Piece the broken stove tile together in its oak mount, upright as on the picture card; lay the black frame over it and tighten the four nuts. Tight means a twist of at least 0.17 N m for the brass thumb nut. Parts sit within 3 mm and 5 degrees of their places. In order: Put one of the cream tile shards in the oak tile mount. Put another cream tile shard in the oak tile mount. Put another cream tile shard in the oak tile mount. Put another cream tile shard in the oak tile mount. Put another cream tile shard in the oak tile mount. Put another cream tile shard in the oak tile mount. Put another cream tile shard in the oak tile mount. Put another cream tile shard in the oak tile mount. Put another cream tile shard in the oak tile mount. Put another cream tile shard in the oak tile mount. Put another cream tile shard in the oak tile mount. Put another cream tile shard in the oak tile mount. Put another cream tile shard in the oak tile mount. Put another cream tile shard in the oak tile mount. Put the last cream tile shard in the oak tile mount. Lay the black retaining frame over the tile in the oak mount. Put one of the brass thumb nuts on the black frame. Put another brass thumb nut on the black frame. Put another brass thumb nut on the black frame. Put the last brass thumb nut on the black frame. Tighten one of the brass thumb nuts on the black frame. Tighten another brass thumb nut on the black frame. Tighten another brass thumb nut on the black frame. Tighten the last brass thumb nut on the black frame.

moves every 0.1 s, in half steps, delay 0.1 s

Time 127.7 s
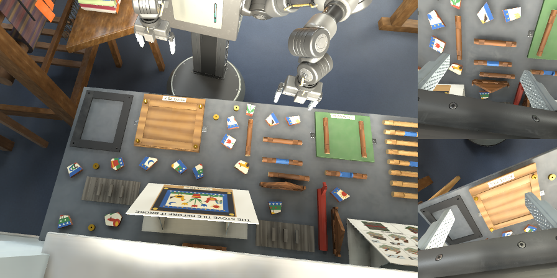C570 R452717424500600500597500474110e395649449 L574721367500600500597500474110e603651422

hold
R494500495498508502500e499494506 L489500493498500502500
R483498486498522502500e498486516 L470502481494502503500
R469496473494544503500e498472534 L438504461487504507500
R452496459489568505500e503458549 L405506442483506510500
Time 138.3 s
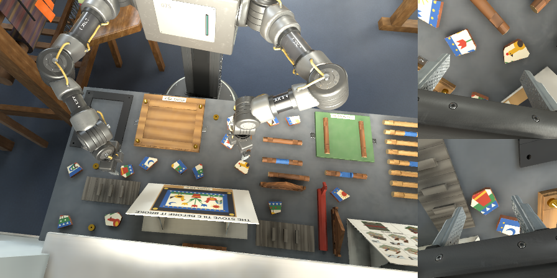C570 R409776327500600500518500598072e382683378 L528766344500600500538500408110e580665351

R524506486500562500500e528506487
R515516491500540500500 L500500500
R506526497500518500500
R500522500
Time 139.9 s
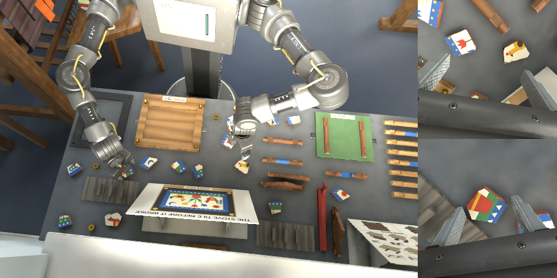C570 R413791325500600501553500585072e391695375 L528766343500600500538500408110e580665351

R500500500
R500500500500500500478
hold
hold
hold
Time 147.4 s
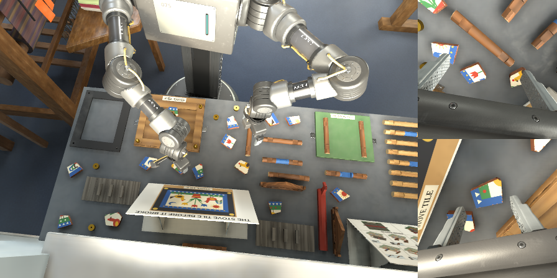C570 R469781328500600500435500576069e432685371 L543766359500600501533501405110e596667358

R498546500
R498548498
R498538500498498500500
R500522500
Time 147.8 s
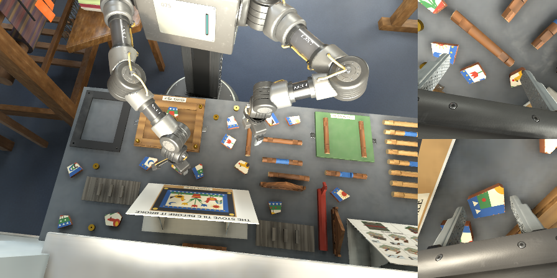C570 R469789328500600500435500576069e434692372 L543766359500600501533501405110e596667358

hold
R500502500500500500500
hold
R500500500500500500478
hold
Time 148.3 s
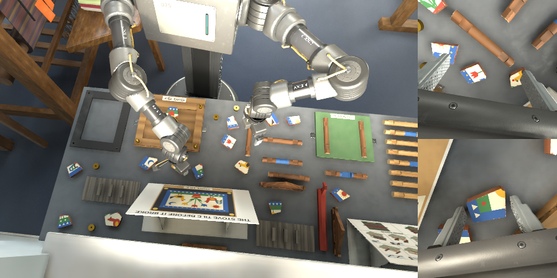C570 R468791328500600500434500575069e434694372 L543766359500600501533501405110e596667358

hold
hold
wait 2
R500480500
R498454504500498500500
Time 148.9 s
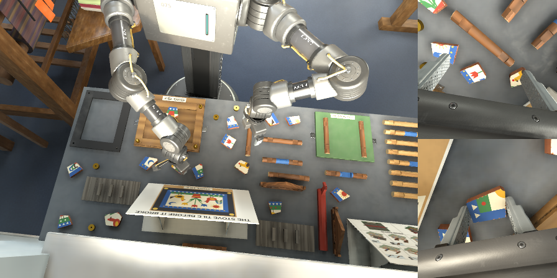C570 R469791328500600500434500575055e434694372 L543766359500600501533501405110e596667358

R490420515500484500500
R480406536502464500500
R468426561502436500500
R457462584502414500500
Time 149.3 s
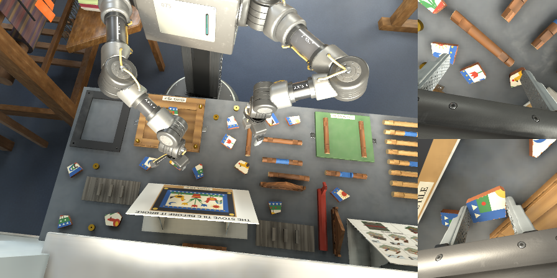C570 R467778331500600499426500568055e427682371 L543766359500600501533501405110e596667358

R452488596502402500500
R450496597502400500500
R450500599502400500500
R450500599502400500500
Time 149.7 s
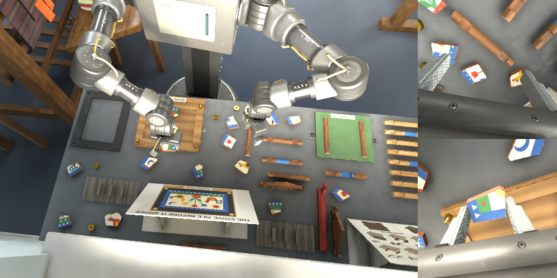C570 R458773348500600499401500512055e411671372 L543766359500600501533501405110e596667358

R450500597502400500500
R450500597502400500500
R450500597502400500500
R450500597502400500500
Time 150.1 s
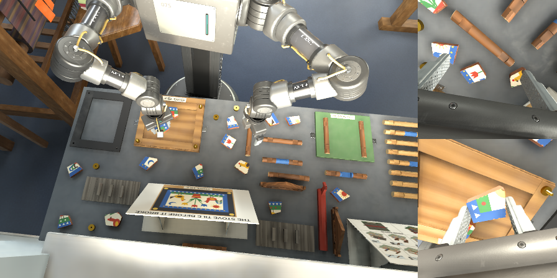C570 R449773368500600499416499446055e401666374 L543766359500600501533501405110e596667358

R454502594502404500500e467488511
R457504586502412500500e477496508
R467520569502428500500e486516501
R475536546502450500500e480548496
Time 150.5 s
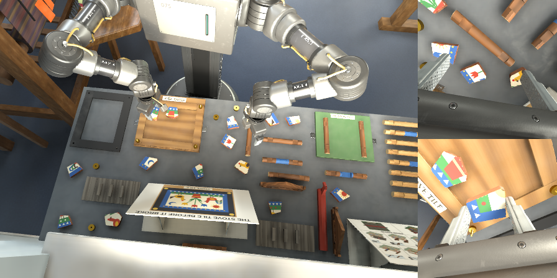C570 R439774386500600500467500406055e394664376 L543766359500600501533501405110e596667358

R487544525502474500500e479568494
R493540509
R498524500
R500510500
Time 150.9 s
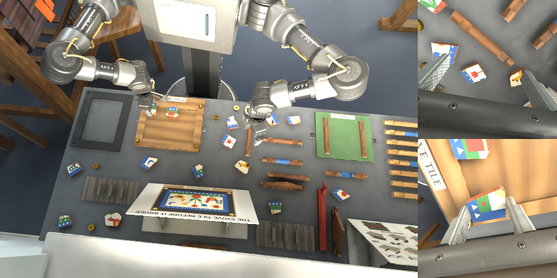C570 R436781392500600501489501401055e391674376 L542766359500600501533501405110e596667358

hold
hold
R500500500
hold
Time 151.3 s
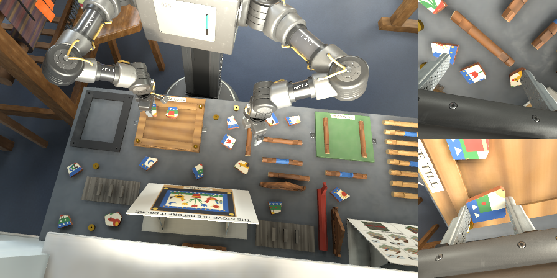C570 R436782392500600501489501401055e391675375 L543766359500600501533501405110e596667358

R500502498
R500504498
R500506500
R500508500
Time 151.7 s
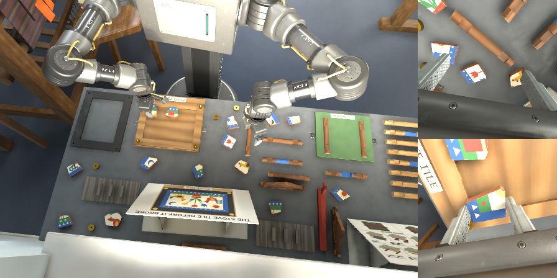C570 R436783392500600501489501401055e391676375 L543766359500600501533501405110e596667358

R500510500
R500512500
R500510500
R498510502
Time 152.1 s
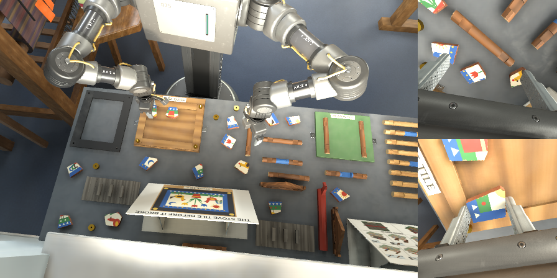C570 R436785392500600501489501401055e391678375 L543766359500600501533501405110e596667358

R498508504
R498506504
R498504502
R498504502500500500514
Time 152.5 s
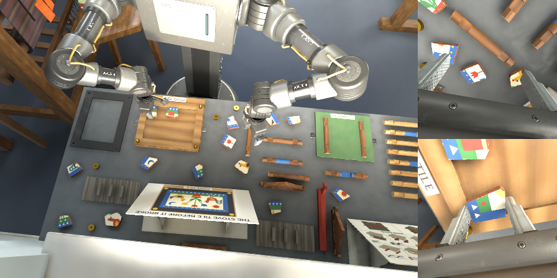C570 R436787393500600501489501401055e390680375 L543766359500600501533501405110e596667358

R500502500500500500507
hold
R500500500
hold
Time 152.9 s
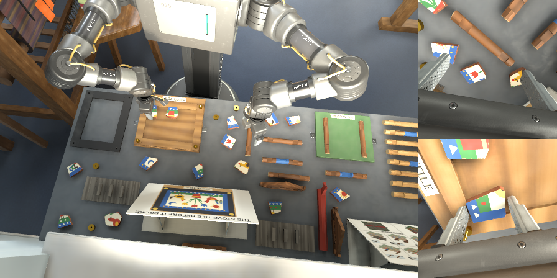C570 R436787393500600501489501401062e390680375 L543766359500600501533501405110e596667358

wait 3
R500482500 L496502500500514500460
R501460492498500500509 L490504499500532500460
R500442462498502500500 L482508498500558500461e477500486
R497442427500504500500 L476510500498578500500e470502483
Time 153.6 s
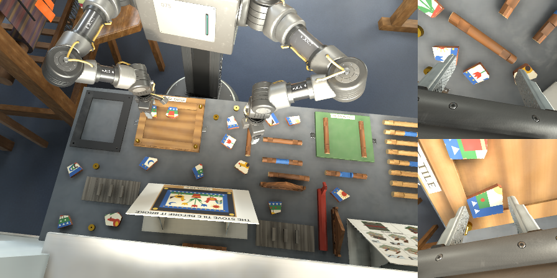C570 R436782392500600500489500401063e390677376 L541766359500600501519501402085e595667358

R497462393 L472512497498590500500e468506481
R497484373500504500500 L470514497500596500500e468510481
R498496363500506500500 L470514495500600500500e468508481
R498500363500506500500 L472514497500600500500e466510482
